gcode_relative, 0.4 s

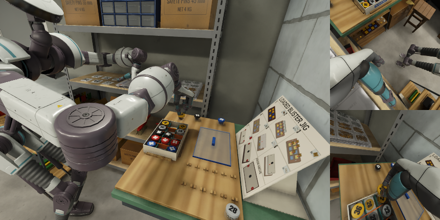R 767 36 969, 0 4 -100, 91 42 1, 4, tips 21 39 153, 24 72 155, 9 56 79. L 383 348 984, -73 14 -67, -51 53 67, 119, tips 21 14 152, 30 -130 154, 6 -130 154. Base. Camera 645 -735 1352, 3 90 -44, 100 -2 4

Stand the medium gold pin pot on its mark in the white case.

T1 G91 G1 X-32.6 Y-9.7 Z-10.6 A0.0 B0.0 C0.0 S0.0
